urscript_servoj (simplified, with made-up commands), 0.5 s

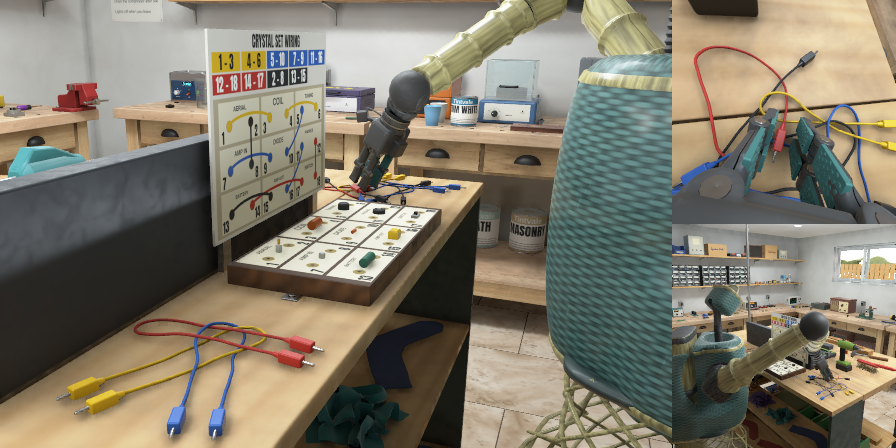R joints 131 20 56 119 -96 -54 90, 688 52 916, 49 7 -87, 15 -99 0, 26. Torso joints 488. Base. Camera -414 1007 1219, 75 -60 -27, -62 -79 2
servoj([2.2786, 0.3565, 0.9752, 2.0766, -1.6765, -0.9506, 1.5684])
rq_move(195)
set_torso([0.488])
set_base([0.000, 0.000, 0.0000])

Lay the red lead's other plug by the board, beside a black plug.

servoj([2.3103, 0.3778, 1.0060, 2.1006, -1.6358, -0.9795, 1.5532])
set_base([0.000, 0.000, -0.0001])
